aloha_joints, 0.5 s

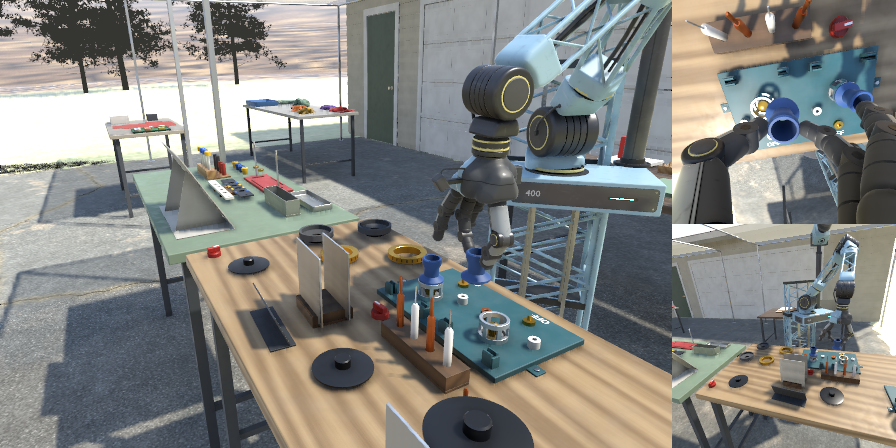R joints -29 37 -58 111 36 54 98, 627 -160 1036, -4 -3 -100, -81 -59 5, 36, tips 0 -31 175, 30 95 176, 0 28 177, -30 94 177. Torso joints 533. Base. Camera 1430 -121 1362, -88 -34 -33, -36 93 -3
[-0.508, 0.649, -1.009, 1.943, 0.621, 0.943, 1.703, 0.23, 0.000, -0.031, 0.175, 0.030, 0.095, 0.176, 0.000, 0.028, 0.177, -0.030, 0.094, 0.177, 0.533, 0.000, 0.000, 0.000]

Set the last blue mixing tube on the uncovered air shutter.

[-0.516, 0.715, -0.933, 1.942, 0.692, 0.885, 1.729, 0.14, 0.000, -0.018, 0.172, 0.030, 0.096, 0.176, 0.000, 0.007, 0.171, -0.030, 0.094, 0.176, 0.534, 0.000, 0.000, 0.000]
